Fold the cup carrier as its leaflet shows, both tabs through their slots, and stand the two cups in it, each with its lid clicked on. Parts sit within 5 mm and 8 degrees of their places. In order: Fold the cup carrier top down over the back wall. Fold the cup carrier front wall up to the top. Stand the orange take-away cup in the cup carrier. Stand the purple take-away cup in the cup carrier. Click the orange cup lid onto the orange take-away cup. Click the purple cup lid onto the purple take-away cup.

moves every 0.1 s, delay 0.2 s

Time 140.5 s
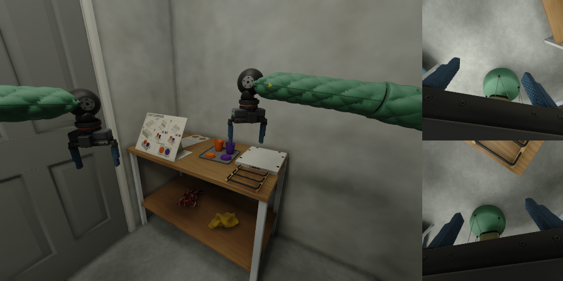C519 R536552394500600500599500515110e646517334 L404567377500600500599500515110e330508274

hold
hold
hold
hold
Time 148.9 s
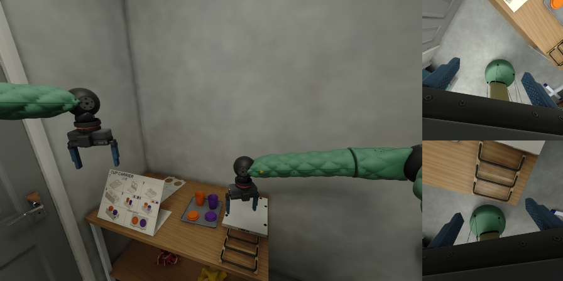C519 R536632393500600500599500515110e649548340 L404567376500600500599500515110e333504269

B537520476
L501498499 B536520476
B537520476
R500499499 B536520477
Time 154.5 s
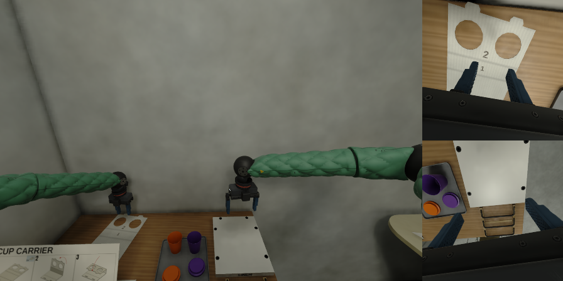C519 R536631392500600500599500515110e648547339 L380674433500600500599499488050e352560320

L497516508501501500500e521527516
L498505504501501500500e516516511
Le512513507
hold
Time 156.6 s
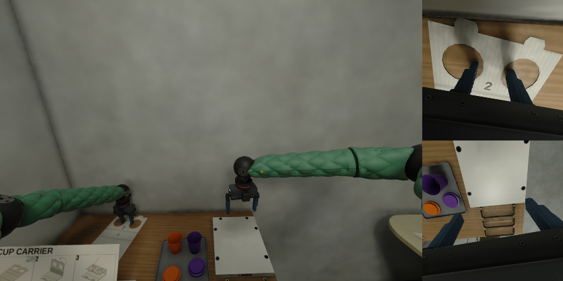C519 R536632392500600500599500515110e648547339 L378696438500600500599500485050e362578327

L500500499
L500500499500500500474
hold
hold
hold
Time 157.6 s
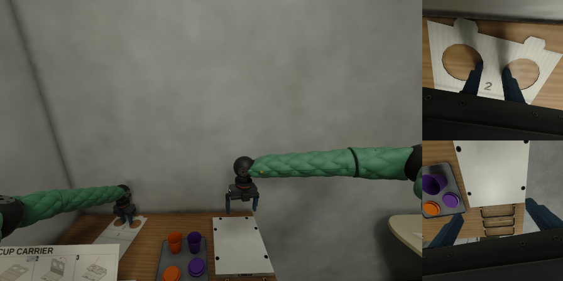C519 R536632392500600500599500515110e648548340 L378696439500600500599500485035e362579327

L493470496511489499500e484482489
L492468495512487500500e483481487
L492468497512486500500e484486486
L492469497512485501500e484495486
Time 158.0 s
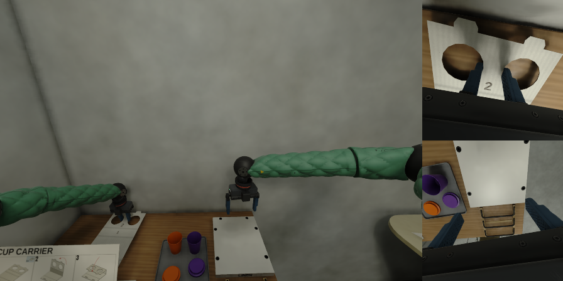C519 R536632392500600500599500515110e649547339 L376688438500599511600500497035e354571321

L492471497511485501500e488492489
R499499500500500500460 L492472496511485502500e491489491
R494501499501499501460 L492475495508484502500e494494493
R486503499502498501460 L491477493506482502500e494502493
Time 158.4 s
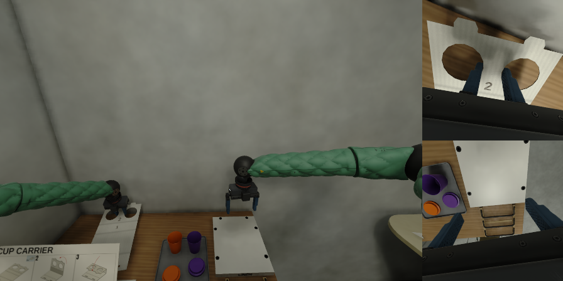C519 R536631392500600500599500515110e649547339 L373675437495596528598500518035e345562313

R473506500504496502460 L490481491503482501500
R460509502505494503460 L489484490501481501500
R451513501506492504460 L490491490500481501500
R445514502507491505460e460509528 L490496489500481501500
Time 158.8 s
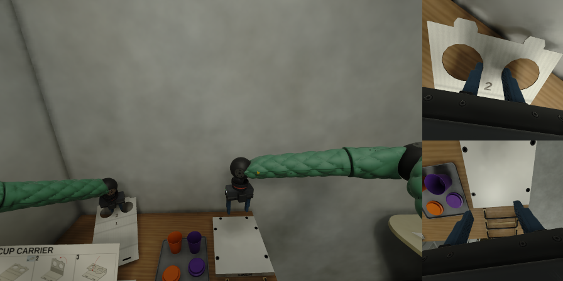C519 R530633393498600503598501518069e645548343 L369667435485593534591500541035e339558307

R445514502508491505472 L490501488500481500500
R445513502508491505500 L490504488500481500500
R444513501508491505500 L490509487499481500500e509510511
R445513501508491505500 L491512487499481499500e510510512
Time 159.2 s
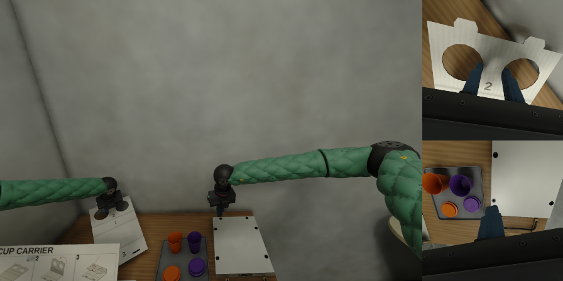C519 R509639394492599511595504530000e631551352 L365665431476593529577500564035e339557306

R445514501508491505500 L492515487498482497500
R446514502507491505500e455517519 L492517487496483495500
R444513502508491506500e454517518 L493519488495483492500e508515510
R445513502508491506500e454517515 L493521491495484491500e510524510
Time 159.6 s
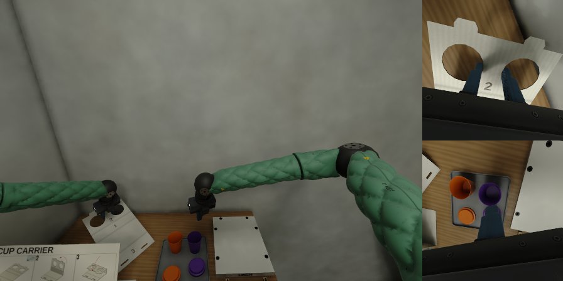C519 R487645395484597520590506542000e615556361 L361670426471594520557500582035e340559307

R446515501508491505500 L493524493496484490500
R446514502508491505500 L493524496496484490500
R446515501508491505500 L493524497497485490500
R448517502507491506500 L494525498498486490500
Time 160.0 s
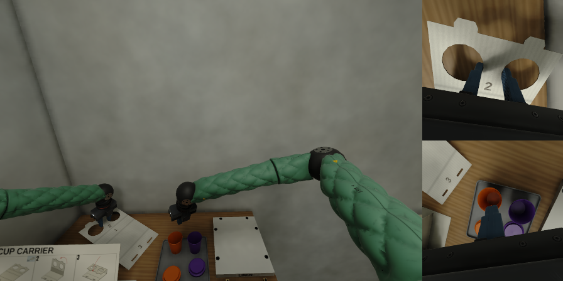C519 R464652396475593527584507554000e597561367 L357680422480598508536500593035e341566308

R449520503508491506500 L493523498499487490500
R451523504508491505500 L495518499499489491500
R451527503508491505500 L497512499499492494500
R454529505508491505500 L498507499500495497500e512516510
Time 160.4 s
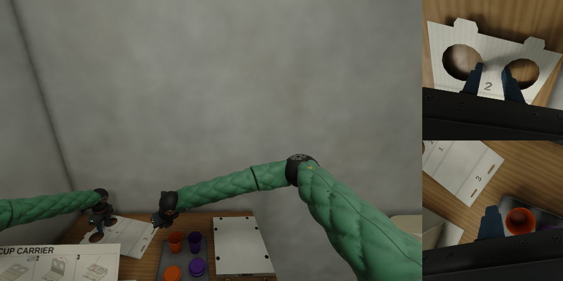C519 R442659397464588532576507565000e581570370 L355691422494600501516500599035e343576308

R457532505508491506500 L500502499e511510509
R457534505508491506500 Le511509511
R461532505508492505500 L502498499500500500500
R466528504507493504500 L501498499
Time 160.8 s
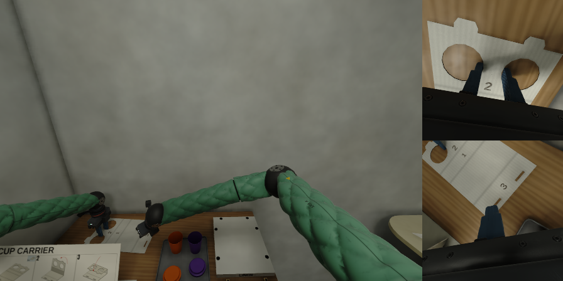C519 R422672399454582536566504575000e566582371 L353696422500600500508500600035e344580309

R475521503505494503500
R485512502503497503500
R495504502502499502500
hold
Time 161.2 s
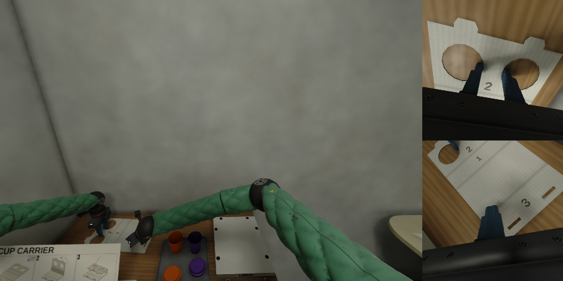C519 R407684401446576537558501582000e553593368 L354696422500600500508500600035e344580309

hold
R501499499
hold
hold
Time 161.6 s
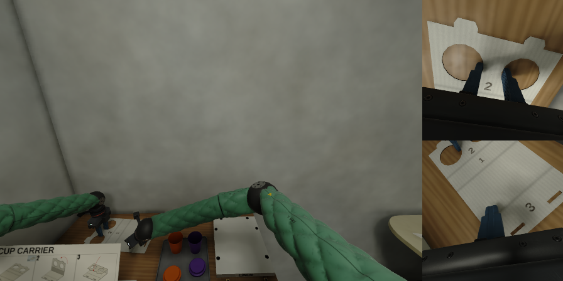C519 R405685402445574538557500582000e552595368 L354696422500600500508500600035e344580309

R502498499
R502497498 L502498499
hold
hold
hold
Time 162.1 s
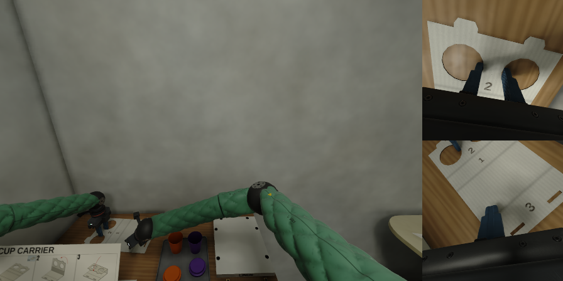C519 R405685402445574538557500582000e553595368 L354696422500600500508500600035e344580309

R498505501
R495512503
R496516502
R499515500
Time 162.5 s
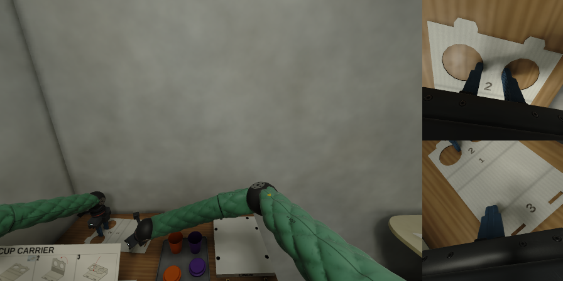C519 R405687402445574538557500582000e552595368 L354696422500600500508500600035e344580309

R501513499
R502511498
R502506499
L501497499500500501500
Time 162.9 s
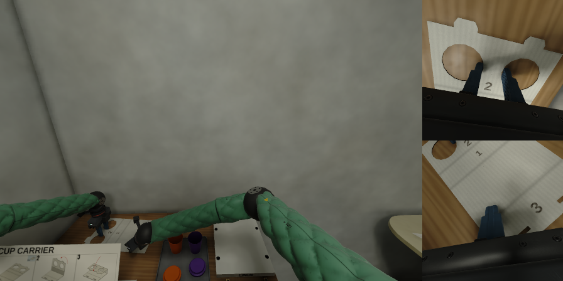C519 R404693403445574538557500582000e549600366 L354696422500600500508500600035e344580309

R501501499500500499500 L501493499500500505500
L501489499501500510500
L502483499501500515500
L503479499501500518500
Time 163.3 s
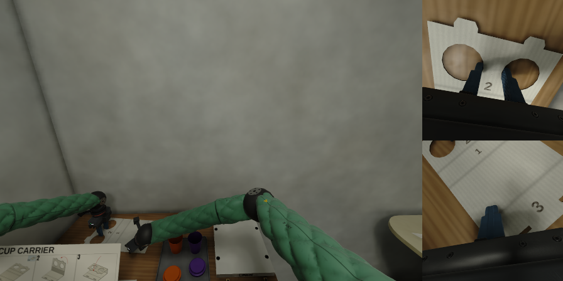C519 R404694403445574538557500582000e549601366 L354695422495600501507500600035e344579309

L506474499501500520500
L509473498501500519500
L513473498500500512500e510497510
L516475498
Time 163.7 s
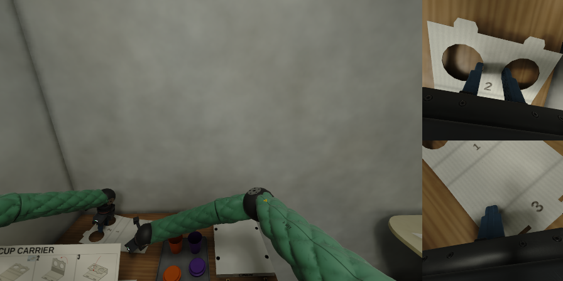C519 R404694403445574538557500582000e549600366 L355687422469595503508500600035e346570312

L520478496
L523480497500499498510
L519487497
hold
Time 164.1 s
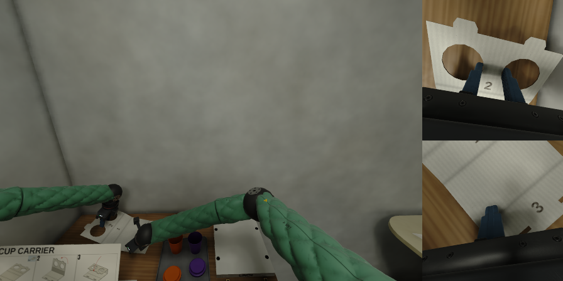C519 R404694403445575538557500582000e549600366 L359678422461592504508500600035e346565313

L503498498499500499500
L498499499499500498540
L483495500499500491540
L465493501499500484524
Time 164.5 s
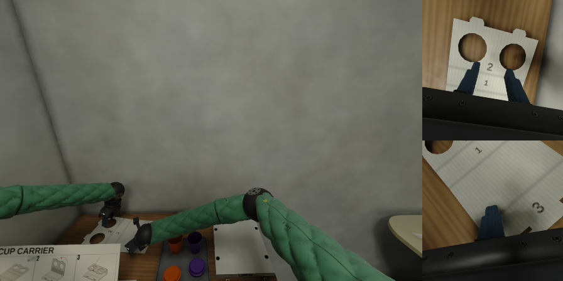C519 R403694403445574538557500582000e548601366 L363676422463593503508500600055e346564313

L452498501499500480500e489521488
L451508502499500479500e497528495
L454520503499500479500
L461529502499500480500
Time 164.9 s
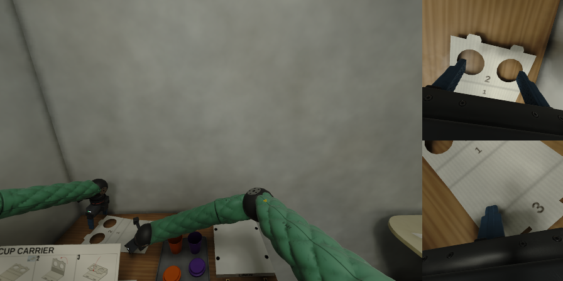C519 R403694403445574538557500582000e548600366 L348676423484599501508500600090e340567307

R502501500 L475535500499500480500
L489533499499500481500
L500526498500500488500
L506516498
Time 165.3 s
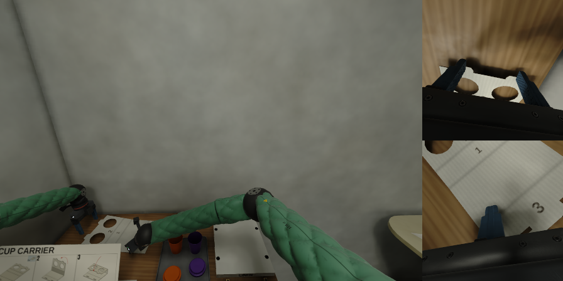C519 R404694403445574538557500582000e549601366 L334688424514599498508501600090e342582306

L508506498
L509499498
L508485499e509498511
L508472499
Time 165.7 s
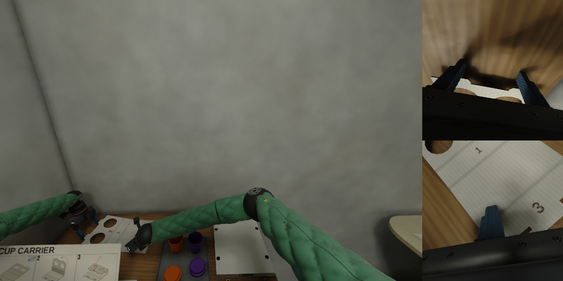C519 R404694403445574538557500582000e549601366 L335695423521598499508500600090e345591307

L510460499500500501500
L515457498500500502500
L522454498500500504500
L528457497500500506500e499477503
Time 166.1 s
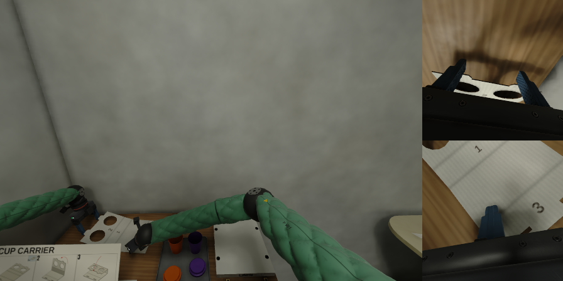C519 R404694403445574538557500582000e549600366 L339684423520598499508500600090e342584305

L535463497500500508500e502477505
L538471497500499509500e506481510
L541485497500499510500
L538498497501500509500
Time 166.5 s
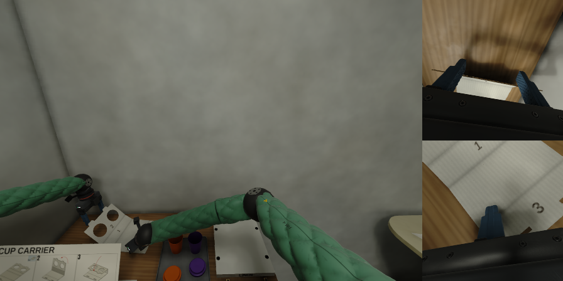C519 R404694403445574538557500582000e549600366 L351668423510599499508500600090e337572302

L536511496
L531520497500500502500
L522521497e514515516
L515518498e513513515
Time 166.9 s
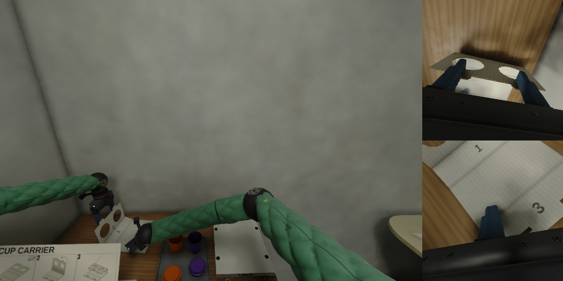C519 R403694403445574538557500582000e548601366 L365668422500600500508500600090e338567304

L511516498e511514511
L511515498e511514510
L509514498e511513510
L508513499
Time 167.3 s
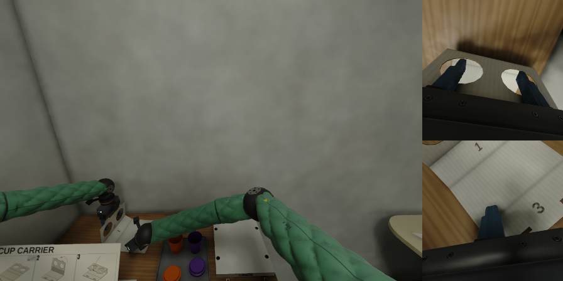C519 R404694403445574538557500582000e549600366 L371677421500600499508501600090e341570307

L506509499
hold
L501499499
hold
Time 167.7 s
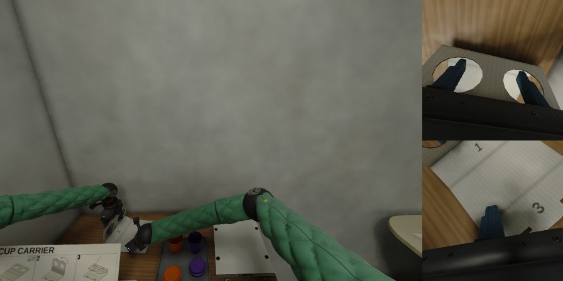C519 R404694403445574538557500582000e549601366 L373682421500600500508500600090e342573309

L503499499
L514500498
L527501498
L535502497
L537503497500500500486e516506516
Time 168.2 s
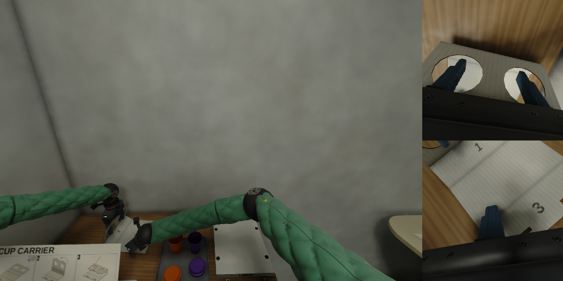C519 R404694403445574538557500582000e549601366 L377682421500600500508500600090e343573309

L530507497
L522510498500500500466
L513516497
L508518498500500500490
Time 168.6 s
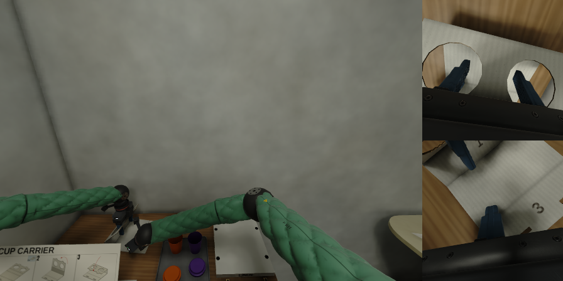C519 R403694403445574538557500582000e548601366 L389685420500600500508500600067e346574313

L505518499
L504516499501500500494
L502511499
R503499498 L501508499500500501500
